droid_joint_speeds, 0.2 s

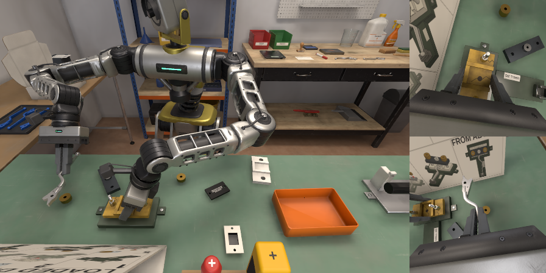R joints 75 59 -74 122 -127 71 54, 501 -201 967, 63 12 -76, 20 -98 0, 5. L joints 74 21 -75 78 -94 69 -27, 530 -7 901, 10 -48 -87, -98 -20 0, 57. Torso joints 381. Base. Camera 811 259 1384, -78 -15 -60, -19 98 0

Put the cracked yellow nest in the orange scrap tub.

[0.00, 0.00, 0.00, 0.00, 0.00, 0.00, 0.00, 1.00, 0.14, 0.00, 0.06, 0.04, 0.08, 0.14, 0.07, 0.57, 0.000, 0.000, 0.000, 0.00]
